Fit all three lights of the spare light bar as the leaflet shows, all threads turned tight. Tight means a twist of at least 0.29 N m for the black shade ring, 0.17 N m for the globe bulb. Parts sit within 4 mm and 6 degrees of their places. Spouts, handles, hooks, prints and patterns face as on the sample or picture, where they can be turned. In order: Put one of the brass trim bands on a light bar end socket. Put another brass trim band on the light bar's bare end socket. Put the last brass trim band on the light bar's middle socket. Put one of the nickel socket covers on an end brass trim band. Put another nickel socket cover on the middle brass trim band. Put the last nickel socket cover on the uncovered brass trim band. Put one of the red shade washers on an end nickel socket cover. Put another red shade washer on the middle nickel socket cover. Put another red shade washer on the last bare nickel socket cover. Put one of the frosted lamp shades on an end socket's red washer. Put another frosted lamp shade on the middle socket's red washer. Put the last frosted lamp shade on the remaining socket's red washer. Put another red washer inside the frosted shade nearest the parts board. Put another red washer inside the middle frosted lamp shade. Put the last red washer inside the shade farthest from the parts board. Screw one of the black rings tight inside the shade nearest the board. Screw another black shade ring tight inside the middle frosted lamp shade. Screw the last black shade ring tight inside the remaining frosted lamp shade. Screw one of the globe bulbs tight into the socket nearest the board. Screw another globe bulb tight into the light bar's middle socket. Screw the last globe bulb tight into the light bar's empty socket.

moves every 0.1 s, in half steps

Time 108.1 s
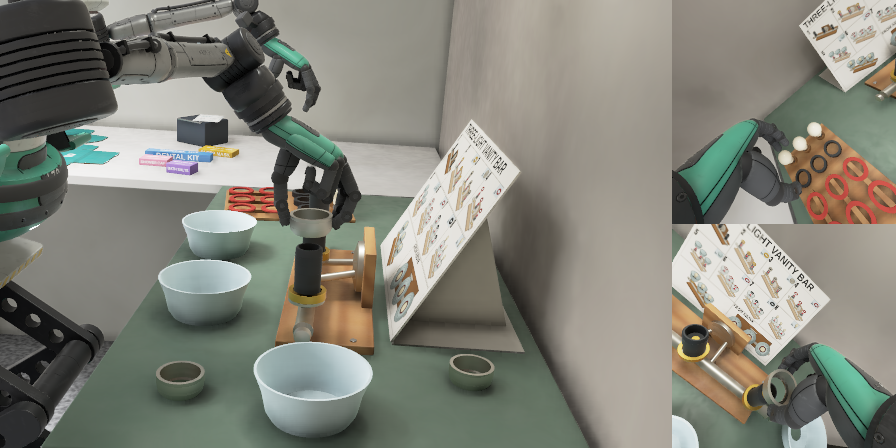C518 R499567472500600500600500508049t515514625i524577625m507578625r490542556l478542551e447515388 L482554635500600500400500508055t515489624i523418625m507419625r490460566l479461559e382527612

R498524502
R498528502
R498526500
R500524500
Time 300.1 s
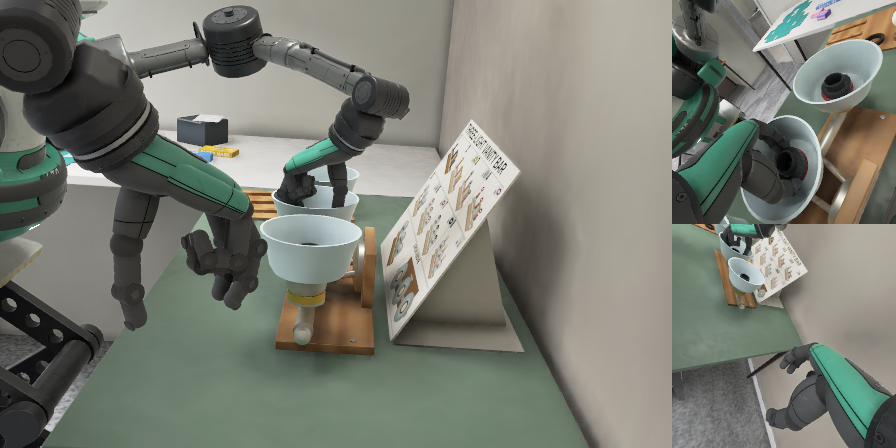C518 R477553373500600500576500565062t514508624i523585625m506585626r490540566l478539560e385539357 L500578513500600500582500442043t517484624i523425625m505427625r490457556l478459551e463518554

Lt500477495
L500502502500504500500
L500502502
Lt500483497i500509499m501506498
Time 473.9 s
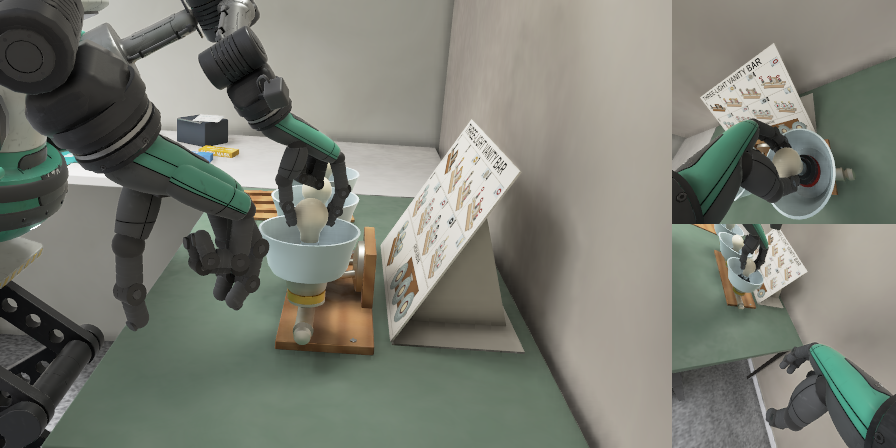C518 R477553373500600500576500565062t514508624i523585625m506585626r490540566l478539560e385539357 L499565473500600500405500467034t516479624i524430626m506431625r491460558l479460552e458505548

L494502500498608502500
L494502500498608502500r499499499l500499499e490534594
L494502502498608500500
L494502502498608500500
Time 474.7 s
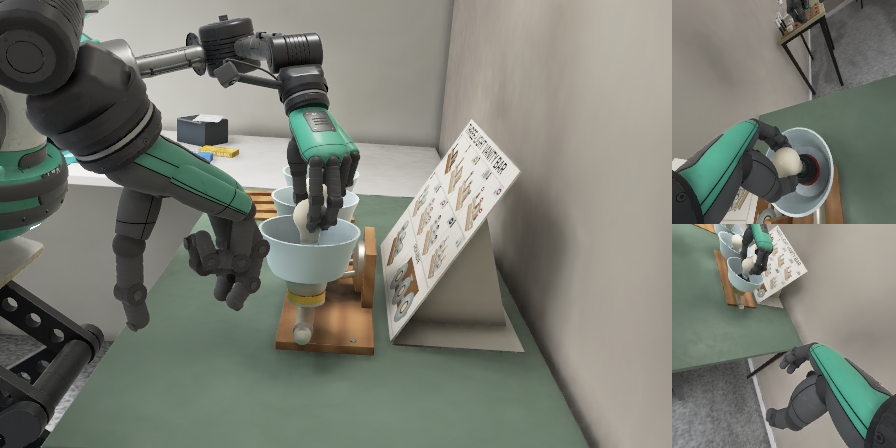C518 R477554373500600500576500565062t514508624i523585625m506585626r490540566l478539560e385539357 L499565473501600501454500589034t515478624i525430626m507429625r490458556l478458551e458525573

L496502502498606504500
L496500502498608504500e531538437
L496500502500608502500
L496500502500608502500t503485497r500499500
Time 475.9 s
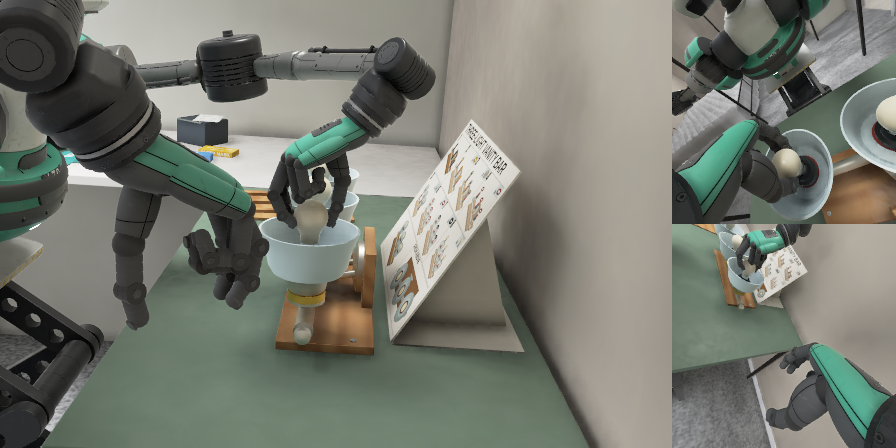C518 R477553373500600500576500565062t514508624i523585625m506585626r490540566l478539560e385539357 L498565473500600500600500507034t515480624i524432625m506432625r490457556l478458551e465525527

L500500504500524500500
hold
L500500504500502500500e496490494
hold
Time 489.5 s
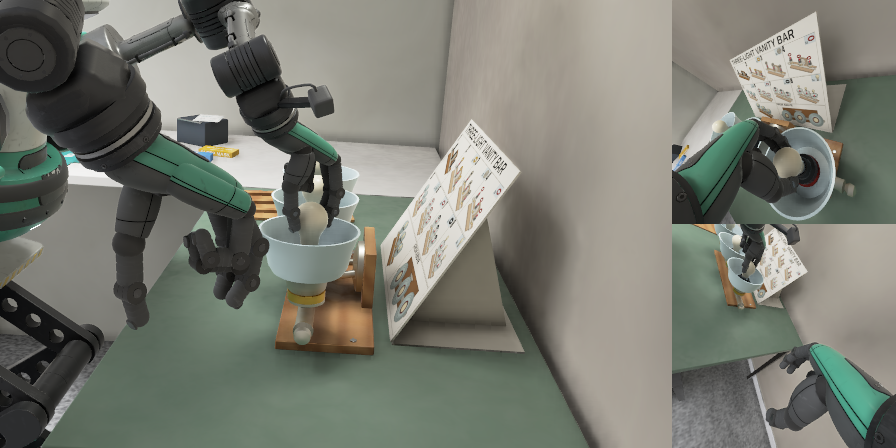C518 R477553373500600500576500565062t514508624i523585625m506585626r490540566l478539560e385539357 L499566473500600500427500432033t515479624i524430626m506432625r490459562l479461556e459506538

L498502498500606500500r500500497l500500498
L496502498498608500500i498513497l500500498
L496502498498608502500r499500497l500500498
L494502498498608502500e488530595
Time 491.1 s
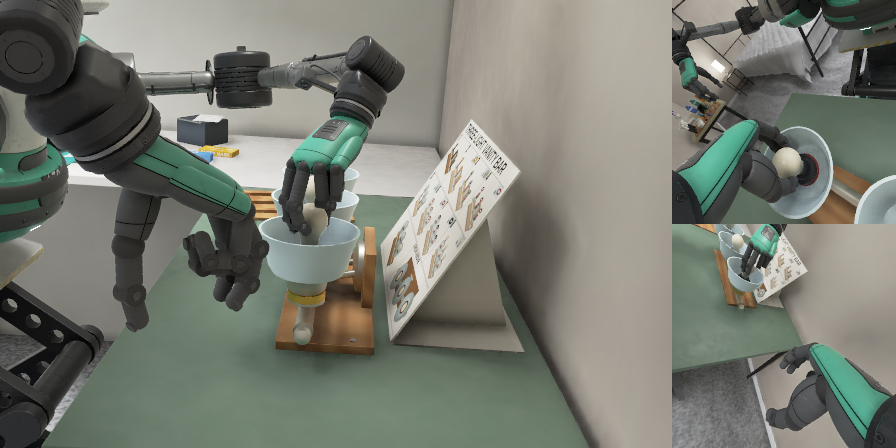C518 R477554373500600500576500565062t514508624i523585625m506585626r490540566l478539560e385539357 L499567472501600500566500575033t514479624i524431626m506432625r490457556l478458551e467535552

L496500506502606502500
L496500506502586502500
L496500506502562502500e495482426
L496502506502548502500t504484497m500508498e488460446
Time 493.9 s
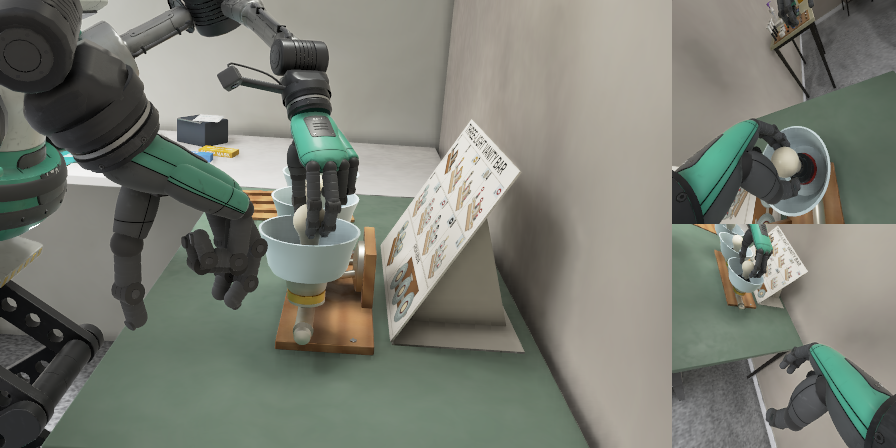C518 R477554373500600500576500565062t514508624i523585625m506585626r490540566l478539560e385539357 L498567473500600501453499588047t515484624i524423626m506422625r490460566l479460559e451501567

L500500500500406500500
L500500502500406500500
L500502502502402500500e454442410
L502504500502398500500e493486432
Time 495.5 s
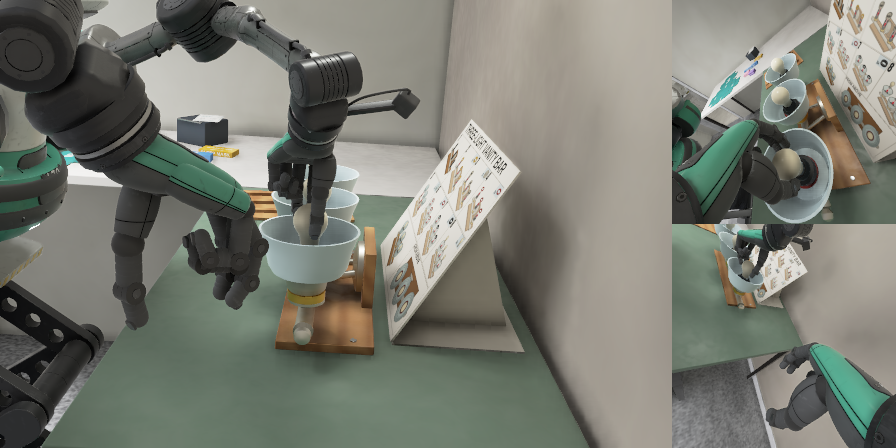C518 R477553373500600500576500565062t514508624i523585625m506585626r490540566l478539560e385539357 L499567473500600501530501405047t515484624i524423626m506422625r490460566l478461559e455509513

hold
L500504502
hold
hold
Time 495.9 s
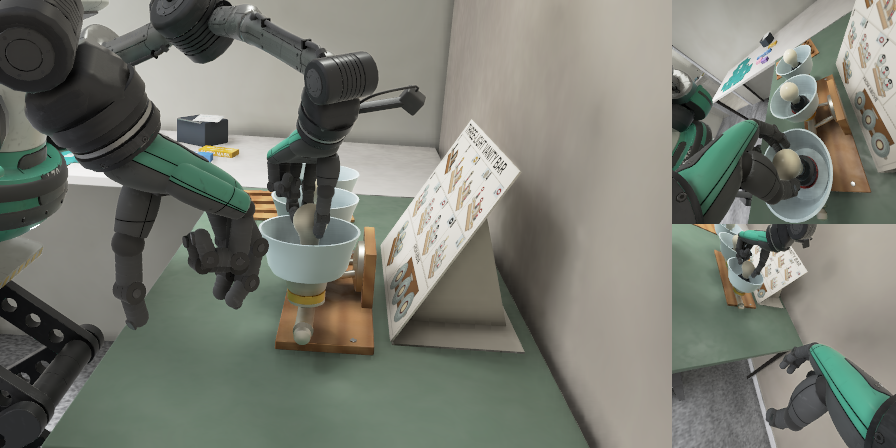C518 R477553373500600500576500565062t514508624i523585625m506585626r490540566l478539560e385539357 L499567473500600500538500408047t515484624i524423626m506422625r490460566l478461559e454510511

L500502500500502500500t500499500i500502500m500501500
L500502500500504500500t500495500i500506500m500505500
L500502500500506500500
L498502500500506500500t500495500i500506500m500505500
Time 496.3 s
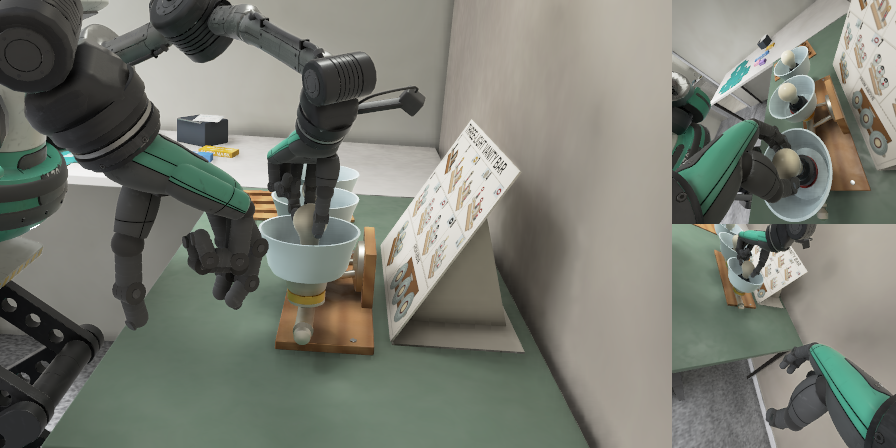C518 R477553373500600500576500565062t514508624i523585625m506585626r490540566l478539560e385539357 L499567473500600500536500407039t515481625i524428626m506426625r490460566l478461559e454509511

L498502500500506500500t500501500i500506500m500505500
L498502500500508500500i500506500m500505500e504500508
L500502500500516500500i499501500m500505500e505500516
L500502500498526500500t500496499i499503499m500501499e509498524
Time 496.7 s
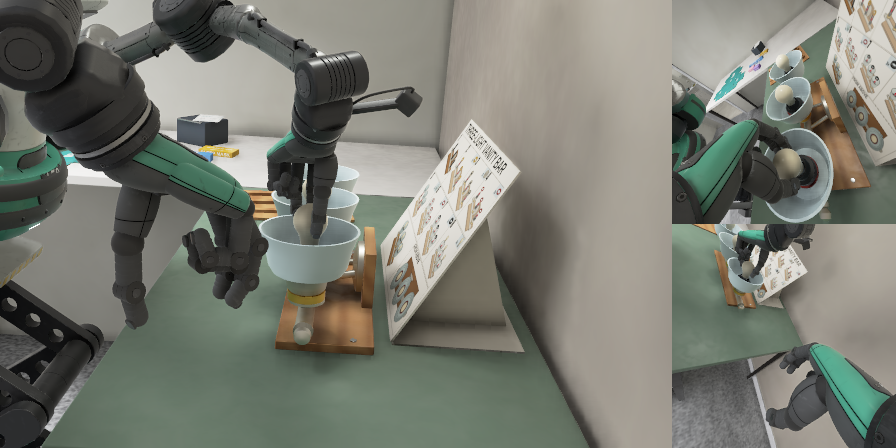C518 R477553373500600500576500565062t514508624i523585625m506585626r490540566l478539560e385539357 L499567473500600500527500404037t515483625i524431626m506431626r490460566l478461559e455509513

L500504500498556500500t500491499i499505499m500501499r500500498l501500499e516496543
L500504500500586500500t500487498i499508498m500503498r500500497l501500497e525502565
L500502500500602500500t500490499r500500497e531516579
L500500500498606500500t500490498m500504499r500500497l501500497
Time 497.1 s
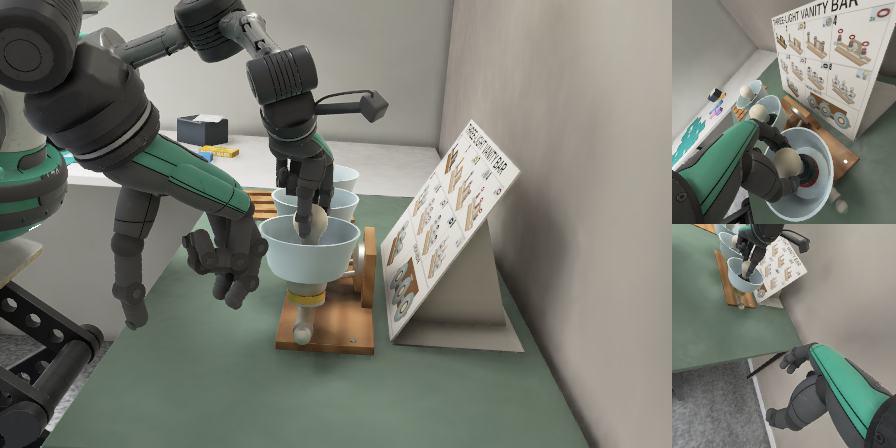C518 R477553373500600500576500565062t514508624i523585625m506585626r490540566l478539560e385539357 L499567473499600500468500405034t516480624i524431626m506431625r490460563l479461556e460510525

L500500500498606500500t499489498i499509498m500505499r500500497e499470576
L500500498500604498500i499508498r500500497l500499498
L498500498500604500500r500500497l500500498
L498502498498606500500t500489498l500500498
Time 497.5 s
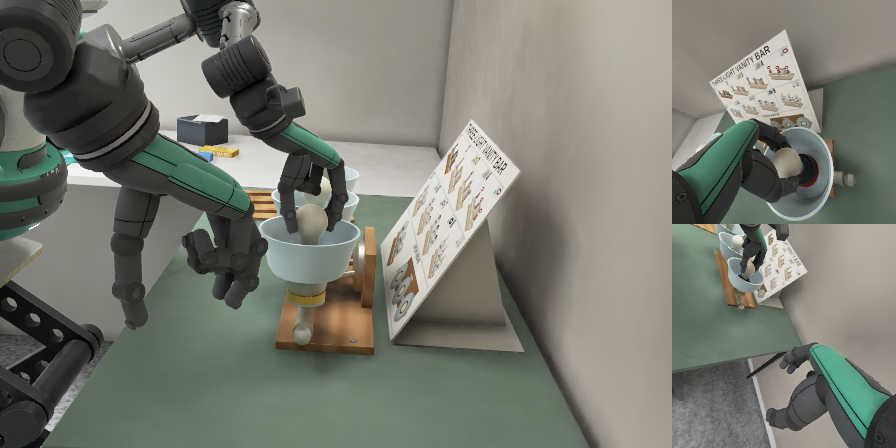C518 R477553373500600500576500565062t514508624i523585625m506585626r490540566l478539560e385539357 L499567473500600501412500453034t515480624i524431626m506431625r490460560l479460554e460506541

L498502500498606500500i499509498r500499497l500499498
L498500500498604500500
L498502500498604502500
L498502500498606502500r500499499l500499499e487534583
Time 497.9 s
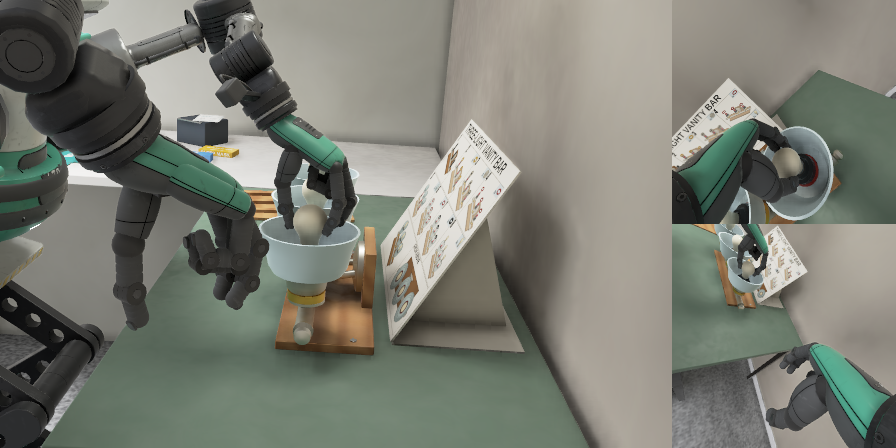C518 R477553373500600500576500565062t514508624i523585625m506585626r490540566l478539560e385539357 L500567473500600500404500527034t516480624i524431626m506431625r490459557l479459552e459512561

L498500500498606500500
L496500500498606500500
L498500500498604502500t496490498r499499499
L498500500498598502500
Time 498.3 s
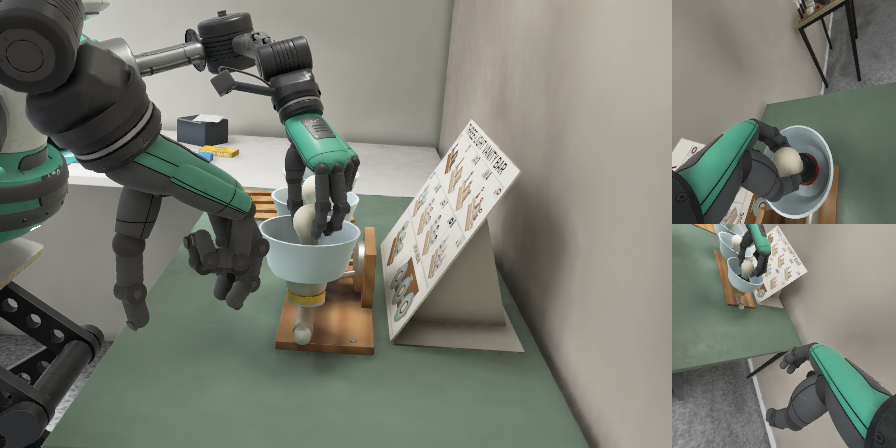C518 R477553373500600500576500565062t514508624i523585625m506585626r490540566l478539560e385539357 L500567473500600501447499585033t519479624i524430626m505431625r490458556l478458551e458521572

L498500498496566502500t493491498r499499499
hold
hold
Lt491490498
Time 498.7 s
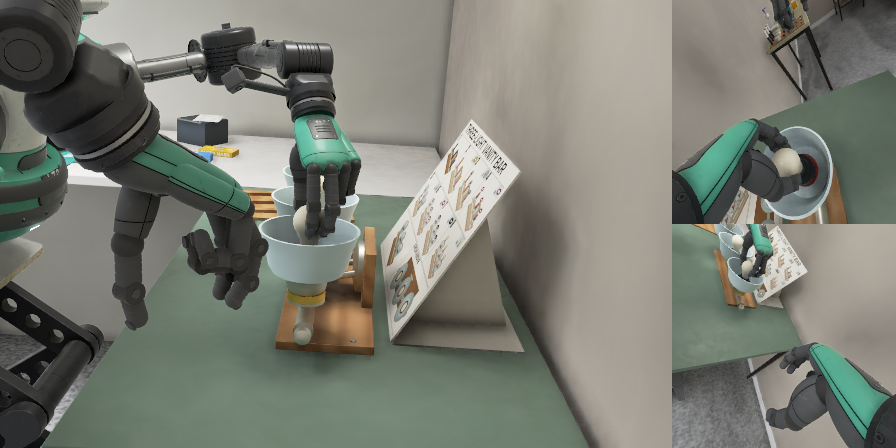C518 R477553373500600500576500565062t514508624i523585625m506585626r490540566l478539560e385539357 L499567472500600500464500593033t520479624i524431626m505431625r489457556l478458551e459527573

L498500502500504500500t491488498m501505498
L498500502500522500500t492481496i499512497m501508497e502502496
L500500502500540500500t492480495i499513497m501509497
L498500500500534500500i499514496
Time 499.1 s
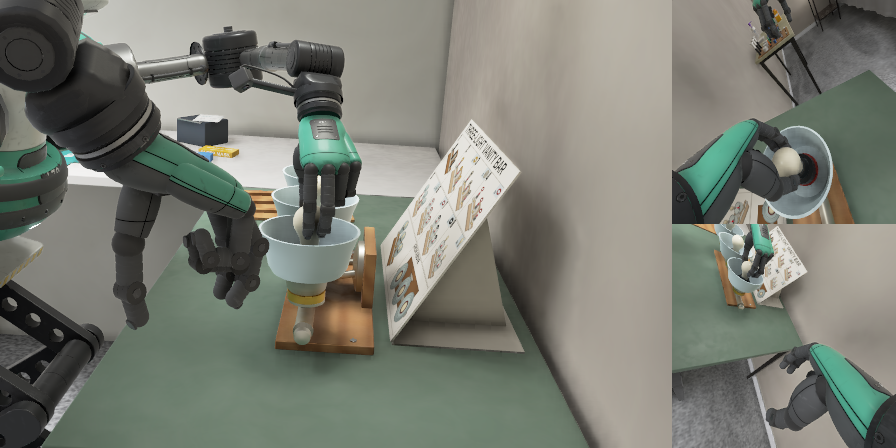C518 R477553373500600500576500565062t514508624i523585625m506585626r490540566l478539560e385539357 L500567473500600500481500598032t517479625i524431626m506432625r489457556l478458551e460528572

hold
L498498502500506500500
hold
hold
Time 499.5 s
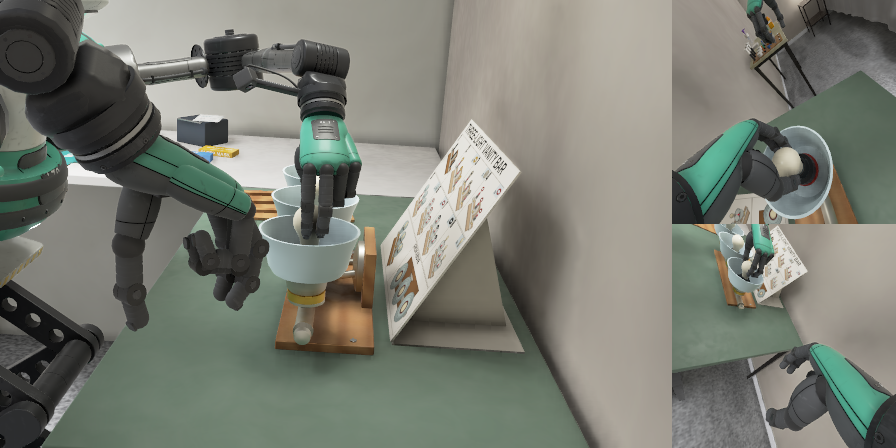C518 R477553373500600500576500565062t514508624i523585625m506585626r490540566l478539560e385539357 L500567473500600500484500599032t518479625i524431626m506432625r489457556l478458551e460529571

L496500502500524500500
L496500502500542500500
L496498500500536502500t491481495
hold
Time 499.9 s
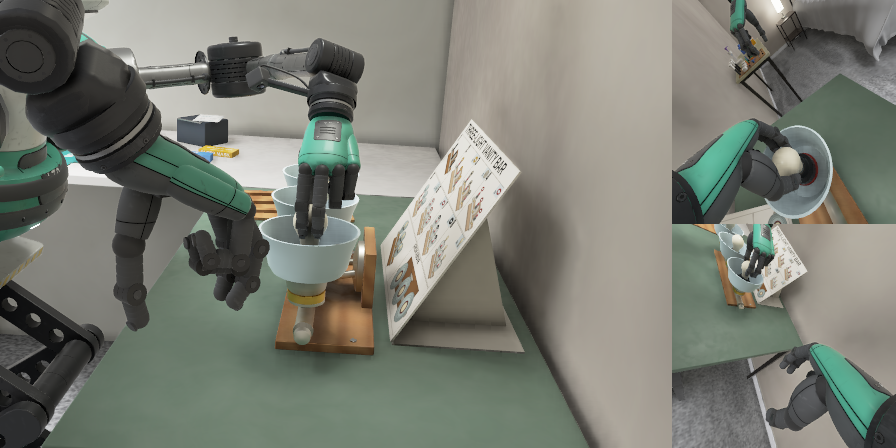C518 R477554373500600500576500565062t514508624i523585625m506585626r490540566l478539560e385539357 L500567473500600500503500600032t520478625i525431626m506432625r489457556l478458551e462532568

hold
hold
L496498502500500500500t496490498i499507499m500504499
L496498502500498500500t502500500i499500500m500501500
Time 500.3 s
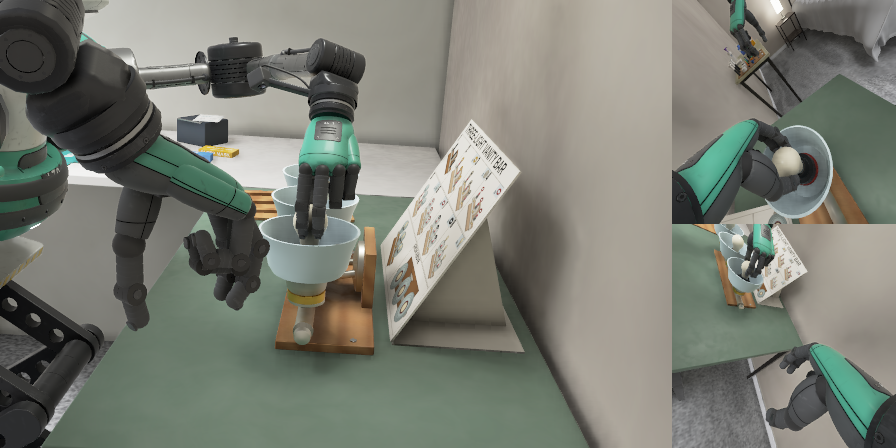C518 R477553373500600500576500565062t514508624i523585625m506585626r490540566l478539560e385539357 L500567473500600500502500600033t517478625i525430626m505432625r489457556l478458551e462532568

Lt502501500i500499500m500499500
L496500500500500500500t502501500i500499500m500499500
L496500500t501502500i500499500m500498500
Lt501503500i500498500m500498500
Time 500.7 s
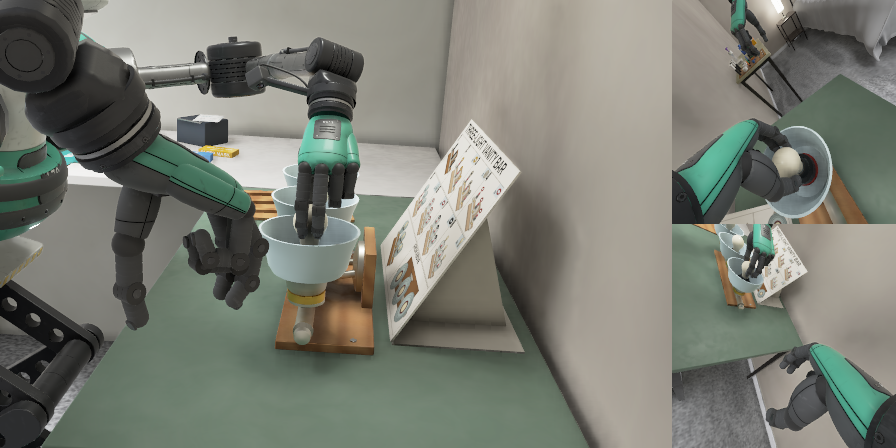C518 R477553373500600500576500565062t514508624i523585625m506585626r490540566l478539560e385539357 L499567473500600500502500600038t519481625i525428626m505429626r489457556l478458551e462532569

Lt499507499i500492499m501491499r500500503l500501501
Lt497505500i499493499m501491499r500501504l501502505
Lt497502500m501494500r500502507l500501504
Lt498498500i499500500m501500500l500501503
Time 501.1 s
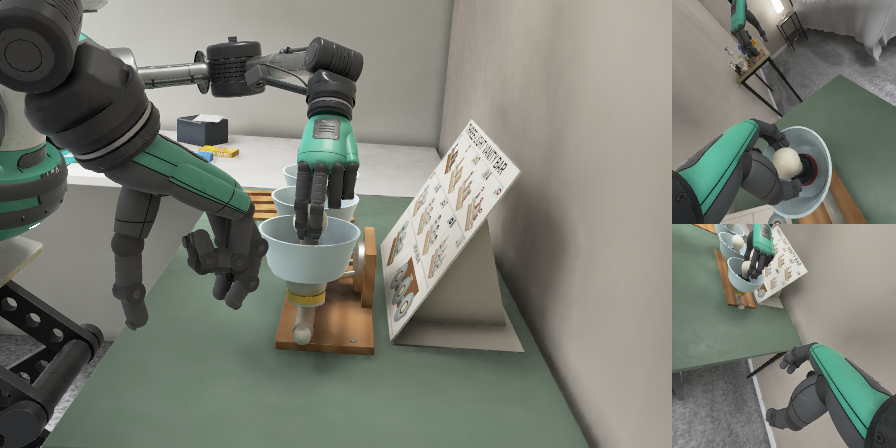C518 R477553373500600500576500565062t514508624i523585625m506585626r490540566l478539560e385539357 L499567473500600500502500600051t516486625i524421625m506420625r490459562l478460555e462532569

Lt499498500m500502500r500499503l500500502
L500500500r500500502
Li500501500r500500502l501500502
hold
Lt499500500l501500502
Lr500501501
Ll500500501
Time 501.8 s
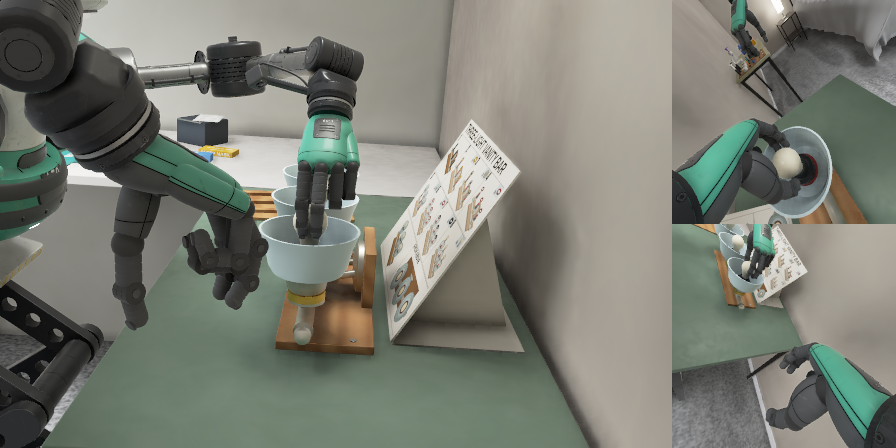C518 R477553373500600500576500565062t514508624i523585625m506585626r490540566l478539560e385539357 L499567473500600500502500600047t515484624i523422625m506422625r490460566l478461559e462532568

hold
L498498500t500503500i500497500m500497500
L498478502t500508500i500491500m500492500
L496452504t500511500i500489500m500489500e496472500
L490424510i500492500e492458502
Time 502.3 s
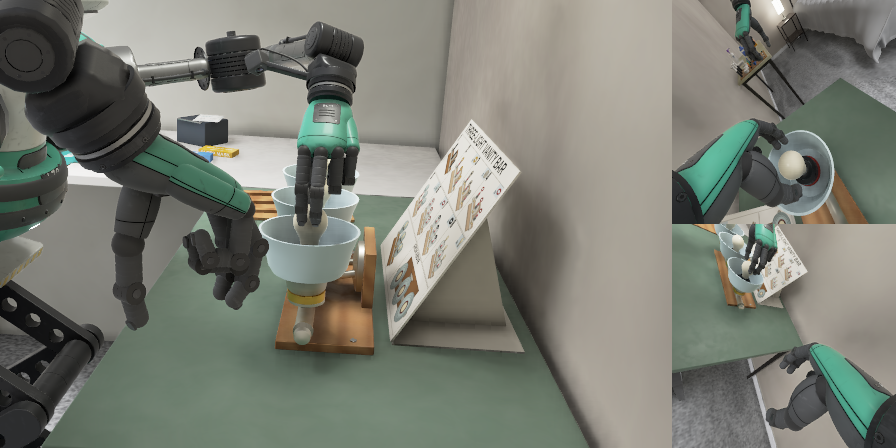C518 R477553373500600500576500565062t514508624i523585625m506585626r490540566l478539560e385539357 L499560473500600500502500600066t515493625i523413625m506413625r490460566l478461559e461530568

L481408521
L465408537
L452420550
L450436554
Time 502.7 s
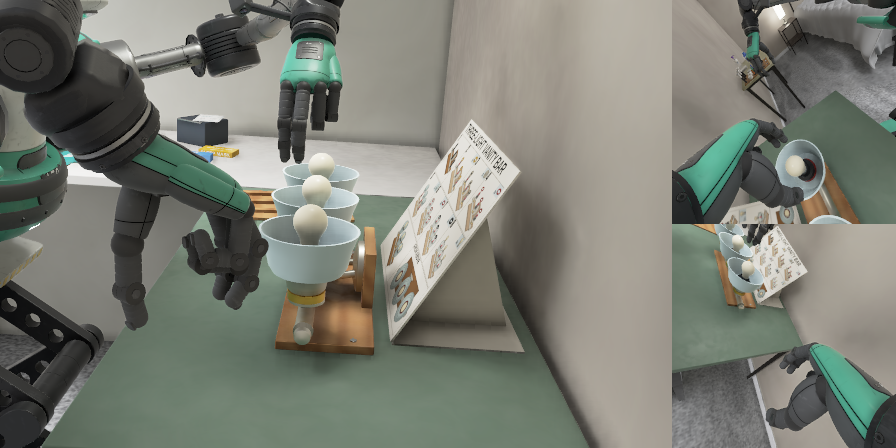C518 R477553373500600500576500565062t514508624i523585625m506585626r490540566l478539560e385539357 L492544480500600500502500600070t515496625i523411626m506411625r490460566l478461559e458523574

L454454548e470482543
L467472533e477484529
L481486521
L490494510
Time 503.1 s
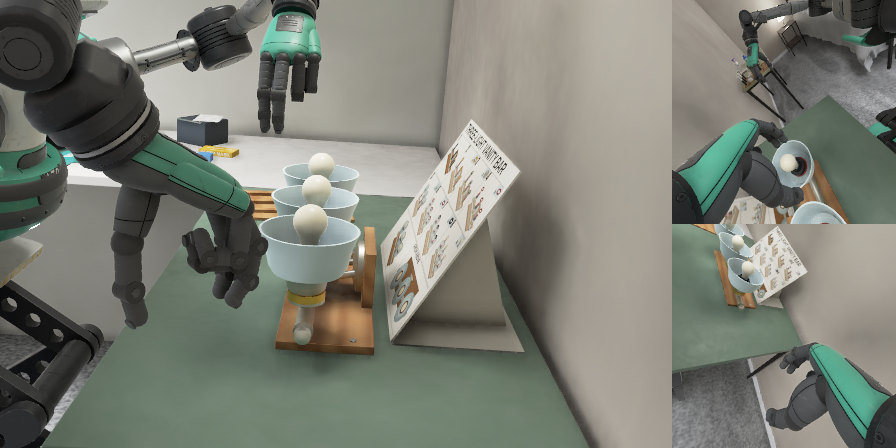C518 R477553373500600500576500565062t514508624i523585625m506585626r490540566l478539560e385539357 L485536487500600500502500600070t515496625i523411626m506411625r490460566l478461559e453520580

L494500506
hold
hold
hold
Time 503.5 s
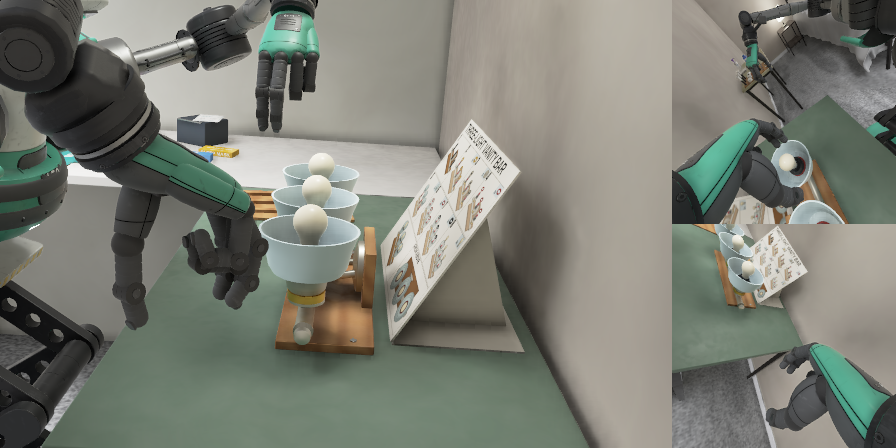C518 R477553373500600500576500565062t514508624i523585625m506585626r490540566l478539560e385539357 L485536488500600500502500600070t515496625i523411625m506411625r490460566l478461559e452520581

hold
hold
hold
hold
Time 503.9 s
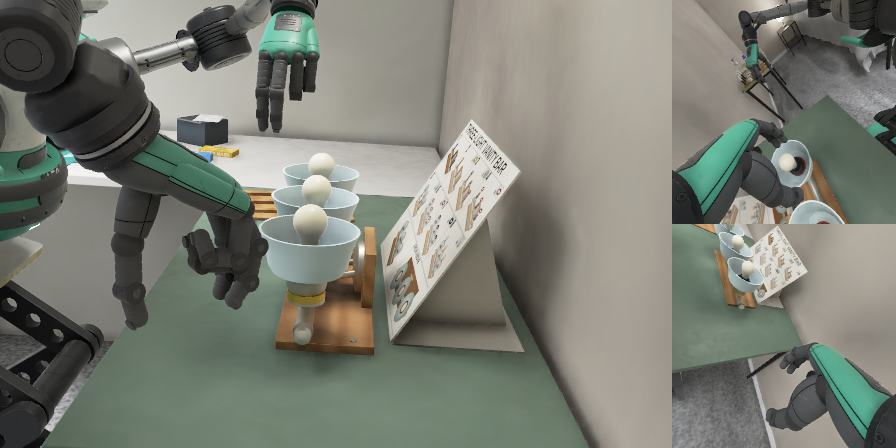C518 R477553373500600500576500565062t514508624i523585625m506585626r490540566l478539560e385539357 L485536488500600500502500600070t515496625i523411626m506411625r490460566l478461559e452520581

hold
hold
hold
hold
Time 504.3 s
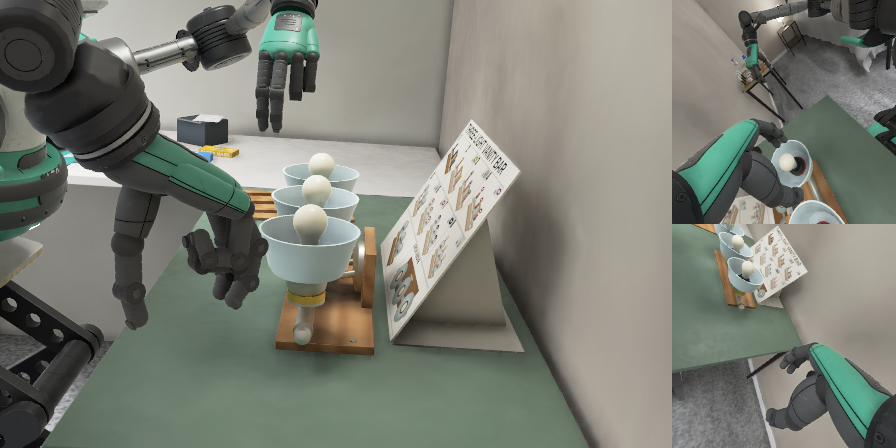C518 R477553373500600500576500565062t514508624i523585625m506585626r490540566l478539560e385539357 L485536488500600500502500600070t515496625i523411625m506411625r490460566l478461559e452520581

done
